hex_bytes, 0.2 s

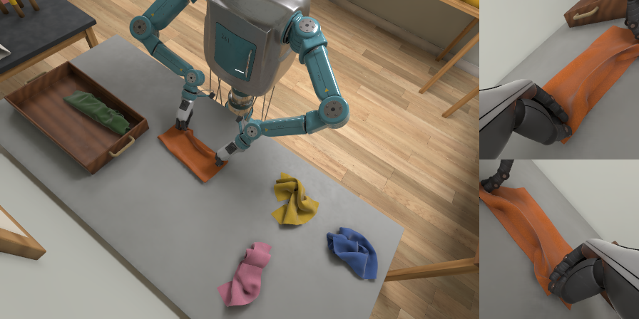R -128 974 681, -3 100 -6, -44 -7 -89, 0, tips 16 42 123, 21 56 124, 4 56 124. L 44 974 525, -9 99 11, 79 0 62, 6, tips 15 -36 125, 21 -57 125, 4 -57 125. Base. Camera 1792, 10 87 48, 99 -12 0

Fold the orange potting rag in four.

7FF8177B1800800800FFF800800800800800800800800800800800800800800800EDC80080080080080080080D803803800800800
